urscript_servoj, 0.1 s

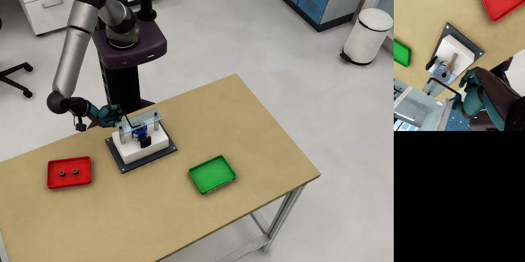R joints 36 41 -7 88 36 89 33, 454 -135 154, -2 99 -10, 0 -10 -99, 7, tips 17 31 106, 18 63 108, 6 43 74, -10 40 66, -22 39 59. Torso joints 671. Base. Camera 1347 -325 1255, -52 29 -80, 43 90 5
servoj([0.6298, 0.7234, -0.1157, 1.5290, 0.6331, 1.5529, 0.5766])
rq_move(236)
set_thumb([0.017, 0.031, 0.106])
set_index([0.018, 0.063, 0.108])
set_middle([0.006, 0.043, 0.074])
set_ring([-0.010, 0.040, 0.066])
set_little([-0.022, 0.039, 0.059])
set_torso([0.671])
set_base([0.000, 0.000, 0.0000])

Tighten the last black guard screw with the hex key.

servoj([0.6101, 0.7085, -0.1073, 1.5602, 0.6341, 1.5332, 0.5771])
rq_move(235)
set_index([0.019, 0.064, 0.108])
set_little([-0.021, 0.039, 0.060])
